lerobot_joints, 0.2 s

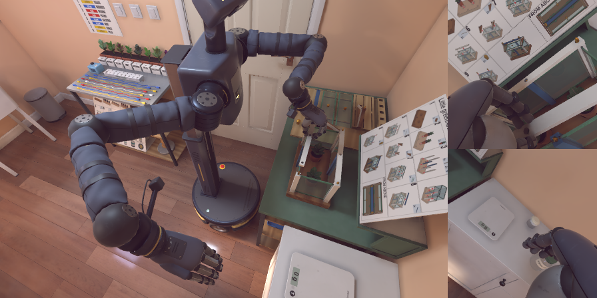R joints 76 144 -74 105 127 -65 -42, 161 -621 358, 0 0 -100, 100 0 0, 96, tips 15 -12 123, 21 106 124, 4 106 125, -13 107 122, -28 104 102. L joints 88 9 -90 115 51 -97 97, 434 -69 251, 0 2 -100, -99 11 0, 13, tips 16 -32 125, 24 -60 125, 7 -61 125, -10 -43 56, -22 -42 51. Torso joints 776. Base. Camera 299 -697 913, -22 57 -79, 96 27 -8
{"right_j1.pos": 75.5, "right_j2.pos": 144.4, "right_j3.pos": -73.7, "right_j4.pos": 105.0, "right_j5.pos": 126.9, "right_j6.pos": -65.4, "right_j7.pos": -41.7, "right_grip.pos": 100, "right_thumb_x.pos": 15.0, "right_thumb_y.pos": -12.1, "right_thumb_z.pos": 123.0, "right_index_x.pos": 21.1, "right_index_y.pos": 105.7, "right_index_z.pos": 124.2, "right_middle_x.pos": 4.0, "right_middle_y.pos": 106.4, "right_middle_z.pos": 125.3, "right_ring_x.pos": -12.5, "right_ring_y.pos": 106.7, "right_ring_z.pos": 121.6, "right_little_x.pos": -28.2, "right_little_y.pos": 104.4, "right_little_z.pos": 102.2, "left_j1.pos": 87.8, "left_j2.pos": 9.2, "left_j3.pos": -90.0, "left_j4.pos": 115.3, "left_j5.pos": 51.4, "left_j6.pos": -97.1, "left_j7.pos": 97.0, "left_grip.pos": 14, "left_thumb_x.pos": 15.6, "left_thumb_y.pos": -32.1, "left_thumb_z.pos": 124.8, "left_index_x.pos": 24.3, "left_index_y.pos": -59.9, "left_index_z.pos": 125.4, "left_middle_x.pos": 6.7, "left_middle_y.pos": -61.0, "left_middle_z.pos": 124.8, "left_ring_x.pos": -10.1, "left_ring_y.pos": -43.2, "left_ring_z.pos": 55.7, "left_little_x.pos": -21.9, "left_little_y.pos": -42.0, "left_little_z.pos": 51.1, "t1.pos": 775.6, "forward.pos": 0.0, "left.pos": 0.0, "turn_left.pos": 0.0}

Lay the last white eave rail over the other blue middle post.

{"right_j1.pos": 75.3, "right_j2.pos": 144.5, "right_j3.pos": -73.2, "right_j4.pos": 105.1, "right_j5.pos": 127.1, "right_j6.pos": -65.7, "right_j7.pos": -41.5, "right_grip.pos": 100, "right_thumb_x.pos": 14.9, "right_thumb_y.pos": -12.0, "right_thumb_z.pos": 123.1, "right_index_x.pos": 21.1, "right_index_y.pos": 105.6, "right_index_z.pos": 124.3, "right_middle_x.pos": 3.9, "right_middle_y.pos": 106.3, "right_middle_z.pos": 125.3, "right_ring_x.pos": -12.6, "right_ring_y.pos": 106.7, "right_ring_z.pos": 121.6, "right_little_x.pos": -28.2, "right_little_y.pos": 104.3, "right_little_z.pos": 102.2, "left_j1.pos": 86.1, "left_j2.pos": 6.4, "left_j3.pos": -93.0, "left_j4.pos": 113.8, "left_j5.pos": 49.2, "left_j6.pos": -97.7, "left_j7.pos": 101.7, "left_grip.pos": 0, "left_thumb_x.pos": 17.0, "left_thumb_y.pos": -45.1, "left_thumb_z.pos": 120.9, "left_index_x.pos": 22.7, "left_index_y.pos": -53.0, "left_index_z.pos": 122.9, "left_middle_x.pos": 6.3, "left_middle_y.pos": -55.2, "left_middle_z.pos": 122.3, "left_ring_x.pos": -10.2, "left_ring_y.pos": -43.5, "left_ring_z.pos": 55.4, "left_little_x.pos": -21.4, "left_little_y.pos": -41.6, "left_little_z.pos": 51.7, "t1.pos": 773.2, "forward.pos": 0.0, "left.pos": 0.0, "turn_left.pos": 0.0}
